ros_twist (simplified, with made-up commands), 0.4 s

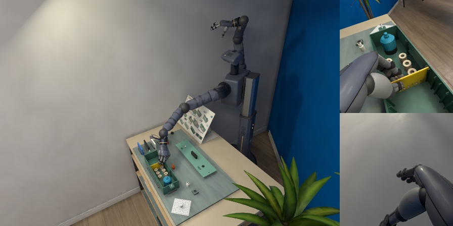R 222 9 826, 68 7 -73, 59 54 60, 96, tips 15 -12 123, 21 106 124, 4 106 125, -13 107 122, -28 104 102. L 211 909 77, 16 40 -90, 89 -46 -4, 0, tips 16 -41 124, 25 -55 126, 6 -54 125, -10 -43 56, -22 -42 51. Base. Camera -627 1667 1219, 56 -63 -53, -78 -62 -10

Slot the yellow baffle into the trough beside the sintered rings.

right_twist: {linear: {x: 0.000, y: 0.000, z: 0.000}, angular: {x: 0.00, y: 0.00, z: 0.00}}
right_gripper: {position: 0.096}
right_thumb: {thumb_x: 0.000, thumb_y: 0.000, thumb_z: 0.000}
right_index: {index_x: 0.000, index_y: 0.000, index_z: 0.000}
right_middle: {middle_x: 0.000, middle_y: 0.000, middle_z: 0.000}
right_ring: {ring_x: 0.000, ring_y: 0.000, ring_z: 0.000}
right_little: {little_x: 0.000, little_y: 0.000, little_z: 0.000}
left_twist: {linear: {x: 0.000, y: 0.000, z: 0.000}, angular: {x: 0.00, y: 0.00, z: 0.00}}
left_gripper: {position: 0.009}
left_thumb: {thumb_x: 0.000, thumb_y: 0.033, thumb_z: 0.006}
left_index: {index_x: 0.003, index_y: -0.023, index_z: 0.003}
left_middle: {middle_x: 0.003, middle_y: -0.025, middle_z: 0.006}
left_ring: {ring_x: 0.000, ring_y: 0.000, ring_z: 0.000}
left_little: {little_x: 0.000, little_y: 0.000, little_z: 0.000}
cmd_vel: {linear: {x: 0.000, y: 0.000}, angular: {z: 0.000}}
